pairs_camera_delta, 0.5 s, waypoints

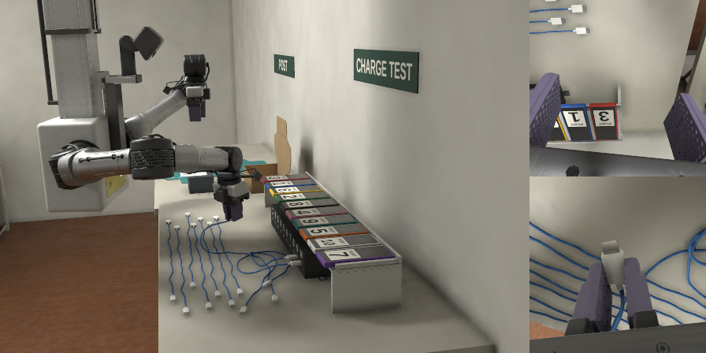R -91 114 1786, 10 95 31, 76 12 -63, 16. L -232 -210 2097, 3 97 23, 5 -23 97, 94. Base. Camera 613, -3 -97 -23

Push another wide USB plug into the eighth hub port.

R: position x=+11 y=+46 z=-104 rotation rx=+0.6 ry=+24.9 rz=+6.0 grip=-16 | L: position x=+0 y=+0 z=+0 | base forward=+0 left=+0 turn_left=+0.0
